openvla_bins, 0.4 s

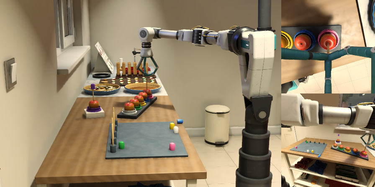R 39 -89 2397, 2 98 22, 74 -16 65, 0, tips 0 -5 168, 4 3 167, -5 3 167. Base. Camera 1379, -1 -98 -22

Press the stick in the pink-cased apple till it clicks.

128 137 129 128 128 128 45 128 146 113 108 116 109 149 116 110 128 128 128
